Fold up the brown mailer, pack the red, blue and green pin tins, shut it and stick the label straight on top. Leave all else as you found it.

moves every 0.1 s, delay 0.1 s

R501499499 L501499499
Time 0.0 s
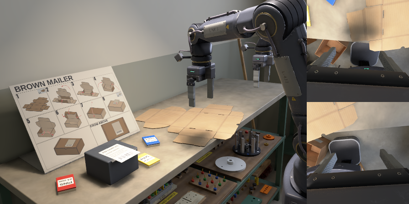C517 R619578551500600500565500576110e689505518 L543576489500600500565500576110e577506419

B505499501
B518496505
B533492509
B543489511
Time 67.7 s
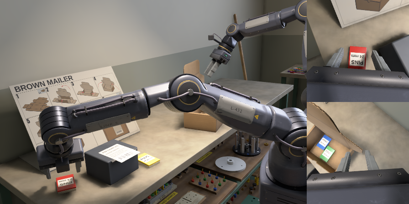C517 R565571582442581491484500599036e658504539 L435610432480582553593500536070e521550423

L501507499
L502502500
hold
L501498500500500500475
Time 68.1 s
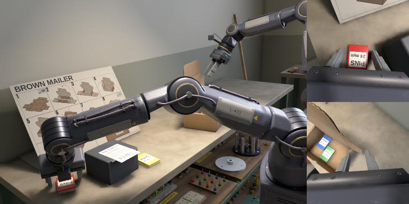C517 R566571582442581491484500599036e658504539 L435613432479582553593500536070e521550423

hold
hold
hold
hold
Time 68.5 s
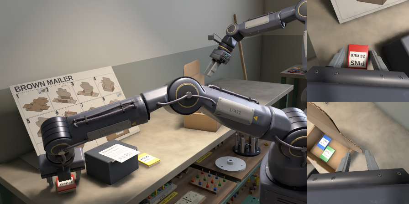C517 R566571582442581491484500599036e658504539 L434613432480582553593500536050e520551423

hold
L502499500
L502499500500500500494
hold
hold
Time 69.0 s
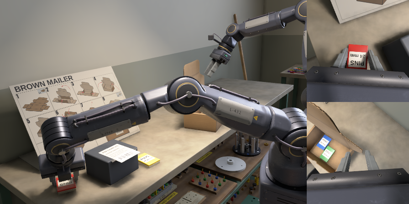C517 R566571582442581491484500599036e658504539 L435613432480582553593500536049e521551423

L503476502500499500500
L506453504500498500500
L513442507500496501500
L520447511500494500500
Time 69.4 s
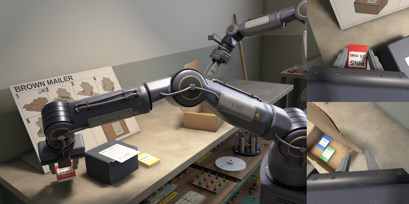C517 R565571582442581491484500599036e658504539 L437598433478582553592500539049e525542424

L529455518500494500500e533452518
L537464524500494500500
L543477528500494500500
L547486530500495500500
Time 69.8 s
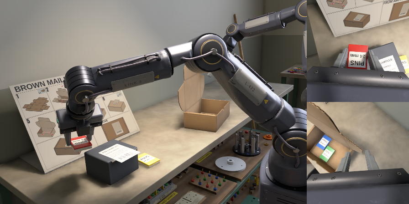C517 R566571582442581491484500599036e658504539 L450583443472582551588500547049e542521431

L548493530500495499500
L548496531500495499500
L548498531499494499500
L548500532499494500500
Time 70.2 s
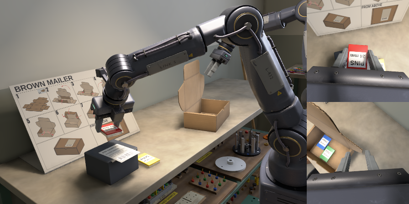C517 R566571582442581491484500599036e658504539 L472581458468582547583500556049e563507428

L547501532500495500500
L547502533501495500500
L546503532500495499500
L546504532500494499500
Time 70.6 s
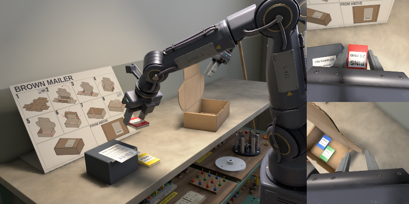C517 R566571582442581491484500599036e658504539 L491583472464582545579500562049e577504416

L546504533500494500500
L546504534500494500500
L545504534500494500500
L545504534500494499500
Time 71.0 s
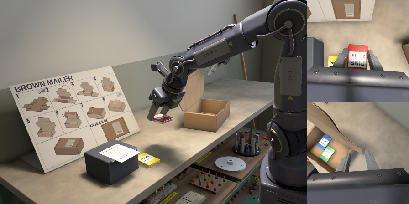C517 R566571582442581491484500599036e658504539 L508585485461582542574501568049e580505408

L543504534500494499500
L542504535500494500500
L542504537501493500500
L541504538501493500500e506492533
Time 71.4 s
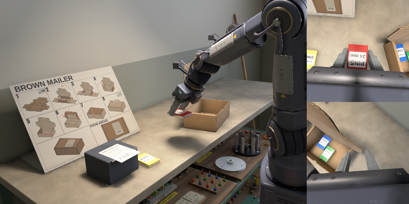C517 R566571582442581491484500599036e658504539 L525587500457582538568501574049e580503414

L540504539500494499500e512492541
L539503542500494500500
L535504542501494500500
L533504545501494500500
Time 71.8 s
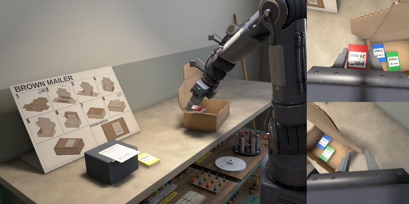C517 R566571582442581491484500599036e658505539 L541589518454582534561501579049e586500433

L529503546500494499500
L527503549500494499500
L524503550501494500500
L522503550501495500500
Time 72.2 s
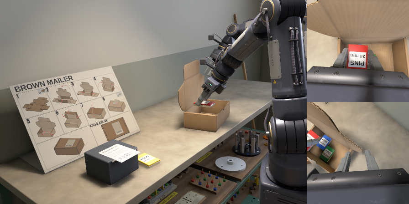C517 R566571583442581491484500599036e658505539 L552590539451582530553501585049e594503455

L520503551501495500500
L517503548500495500500
L510502531
L503500510501499500500
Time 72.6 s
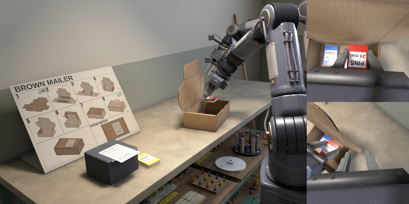C517 R566571583442581491484500599036e658505539 L558592558449582526547501588049e599510472

hold
hold
L500499499
hold
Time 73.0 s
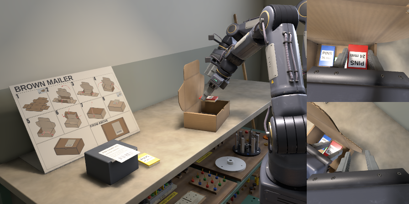C517 R566571583442581490484500599036e658505539 L558592558450582527547500588049e599510472

hold
L499499498
hold
hold
hold
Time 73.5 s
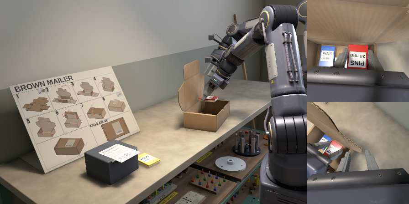C517 R566571583442581490484500599036e658505539 L558592558450582527547500588049e599510472

L501518499
L501537500
L499544501
L497539501
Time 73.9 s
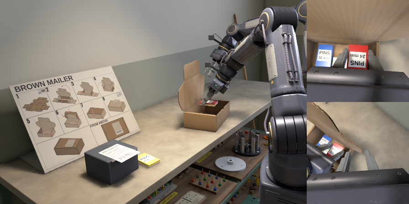C517 R566571583442581491484500599036e658505539 L558604559449582527547500588049e601513478

L497527500
L499513499500500500510
L501504499500500500506
hold
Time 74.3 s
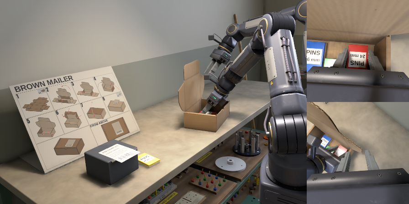C517 R566571583442581491484500599036e658505539 L557611559450582527547500588049e602516482

hold
hold
L500501498
hold
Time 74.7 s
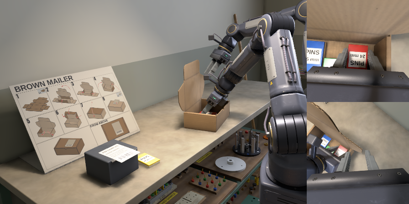C517 R566571583442581490484500599036e658505539 L557611559450582528547499588053e601516482

hold
hold
hold
L500479497499502501500
L500457495500505501481
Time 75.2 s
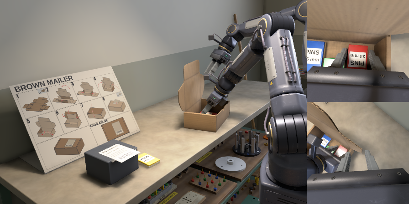C517 R566572583442581490484500599036e658505539 L557609559451583527548500588055e601515480

L496446488501508502500
L491452479500510501500
L485465468500512501500
L479474460500513500500
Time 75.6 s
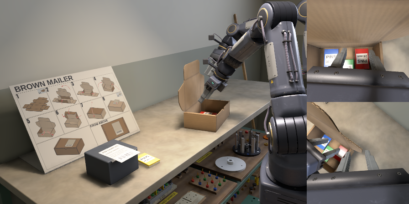C517 R566571583442581490484500599036e658505539 L554590551454582535560500580041e593505462

L477479455500514500500
L477479454500515500500
L477480454500515501500
L478480455500515501500
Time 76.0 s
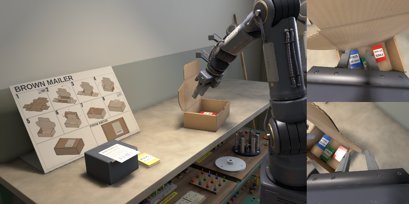C517 R566571582442581490483500599036e658505539 L544581532462581544576500565036e583501437

L477479455500515500500
L477480457500515500500
L472481470500515500500
L472485486500514501500
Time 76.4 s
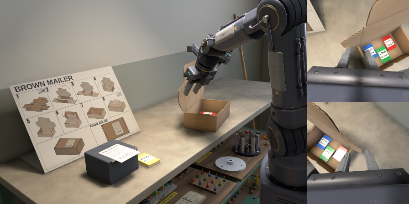C517 R566571582442581491484500599036e658505539 L533572515474581553589499545036e579503416

L480491496500509501500
hold
hold
hold
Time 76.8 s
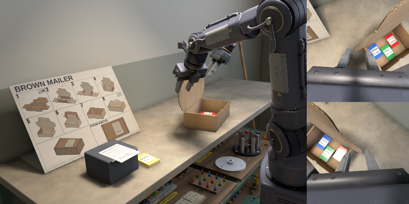C517 R566571582442581491484500599036e658505539 L529571515476581554591500540036e578503416

hold
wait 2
L502500499
hold
hold
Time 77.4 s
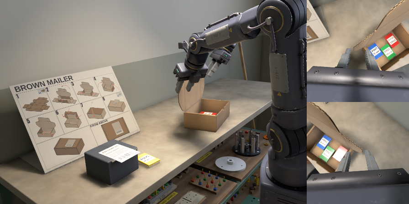C517 R566571582442581491484500599036e658505539 L530571515476581554591500541036e578503416

hold
R492510498 L497511508
R484519496 L495520516
R485517495500501500500 L497517516500499500500
R494505494500502500500 L502504508500498500500
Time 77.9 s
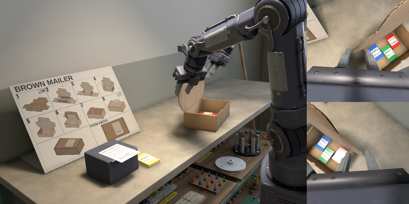C517 R561577582442581490484500599036e654505541 L528577519476581554591500541036e577503423

R501498492500505500500 L506498501500495500500
R505498493500509500500 L508499499500491500500
R507499492500513500500 L510500498500487500500
R508499490500517500500 L513499498500483500500
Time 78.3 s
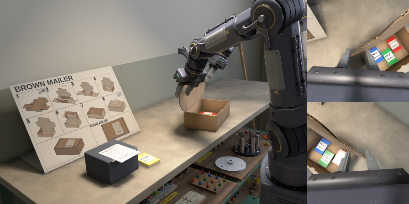C517 R562577580442581496493500600037e658504538 L530577520471581551587500549037e578502423

R509499485500519500500 L518499499500481500500
R509498479499518501500 L522499502501481500500
R506498474499518501500 L525498507502482500500
R504498474499519501500 L523498509501481500500
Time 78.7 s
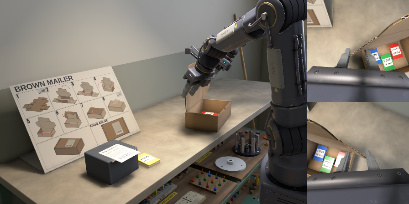C517 R566577574443581512520500598037e666503533 L537577519458581541571501571037e582501426

R500499477500519500500 L519498510501481500500
R498499481500519500469e497497489 L515498511501481500470e518497528
R498498487500517500500e493496488 L510499507500483500500
R500498493500514500500e493497491 L505499502500486500500
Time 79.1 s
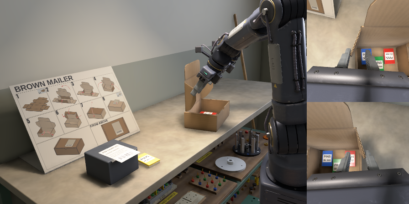C517 R566577566448581527546500589037e666502529 L543576524449581528549500587037e588500437

R501499497500509500500 L502499500500491500500
hold
hold
hold
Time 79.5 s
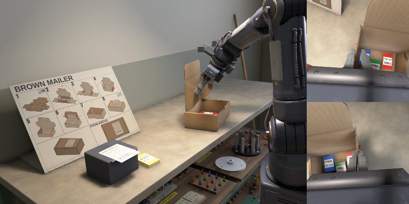C517 R566576565452581533555500583003e666501528 L544576524446581522539501592003e590500439

hold
hold
R510508495501499504497 L511508494503500502497
R520516490502499508500 L521516489506500506500
R524523488503499510500 L525522488507500508500
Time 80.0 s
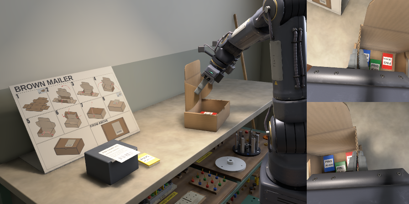C517 R570579564447578533555501584003e671502530 L548580522443578526539498592003e591500437

R520526490503499510504 L520525490507501508500
R514525492503499508500 L513523492505501507500
R510520495503498506500 L509520493503502505504
R507517497503498504500 L506518495501502503500
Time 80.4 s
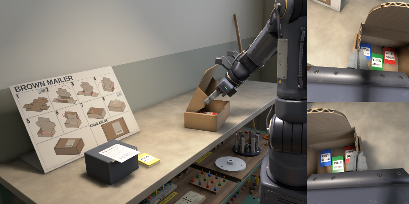C517 R576588561437568536552504585003e677504533 L554588519434567533541496591002e598500439

R506516497503498504515 L505518495501502503500
R504513497501498503500 L503514496500502501500
R501505498500499501500
R502500498
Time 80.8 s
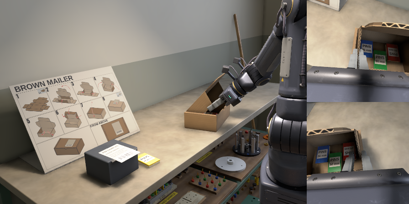C517 R578593560433565536550504587018e675503532 L556593518432564536544496590002e602500442

R505497497500500500540
R509493495499500499540
R513488492496500497528
R515487489494499495500e539523526
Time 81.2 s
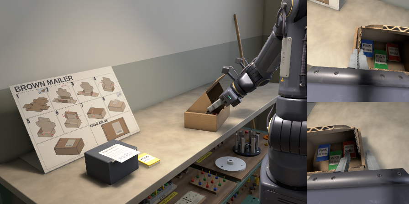C517 R580591559434566535550504586054e684507537 L556593518432564536544496590002e602500442

R516487487494498495500
R515485486493497494540
R515474482490497492540
R513463477487497489536
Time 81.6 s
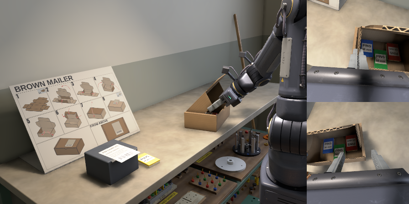C517 R587585554438574527548509587081e698518548 L556593518432564536544496590002e602500442

R506455475485496488500e496506515
R496453475485496487500e480490503
R486456474486496488500
R479463471487497489500
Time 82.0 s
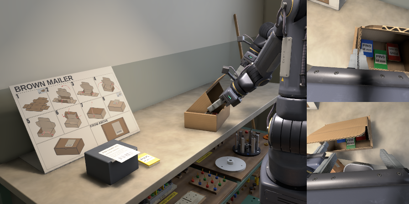C517 R588567544451587507546519587110e692516550 L556593518432564536544496590002e602500442

R468476469489497492500
R462489470492498494500
R473497481
R490499493
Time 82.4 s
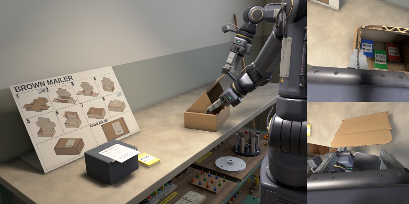C517 R576558532462592493545525586110e675503529 L556593518432564536544496590002e602500442

R500499500
hold
hold
R494501503
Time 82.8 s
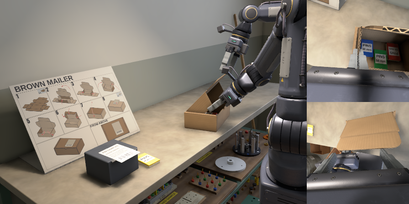C517 R575558531462592493545526585110e675503529 L556593518432565536544496590002e602500442

R488501506 L500501499500500499516
R490501505
L500501500500500499500
L501500500
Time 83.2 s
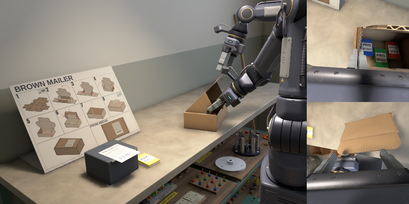C517 R571558533462592493546525585110e671501525 L556593518432565535543497590007e602500442

L500499500
hold
L500499499
L503498498
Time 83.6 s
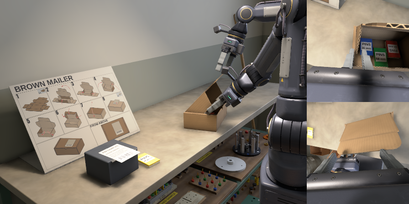C517 R571558533462592493546525585110e671501525 L556593518433565535544496590018e602500442

L506496495500501501500
L508495489497507501500
L507494483494513501500
L498492477493517501500
